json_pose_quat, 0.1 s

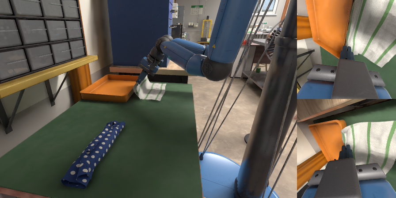R 552 -126 852, 54 14 -83, -81 -21 -56, 2. L 509 44 851, 54 14 -83, -81 -21 -56, 2. Base. Camera 88 802 1129, 40 -82 -41, -90 -43 -1
{"right": {"position": [0.552, -0.126, 0.852], "rotation": [0.230, -0.756, 0.587, -0.178], "gripper": 0.002}, "left": {"position": [0.509, 0.044, 0.851], "rotation": [0.230, -0.757, 0.586, -0.177], "gripper": 0.002}, "base": [0.000, 0.000, 0.000]}

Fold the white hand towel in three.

{"right": {"position": [0.558, -0.124, 0.846], "rotation": [0.231, -0.755, 0.586, -0.180], "gripper": 0.006}, "left": {"position": [0.514, 0.046, 0.846], "rotation": [0.234, -0.755, 0.586, -0.178], "gripper": 0.006}}
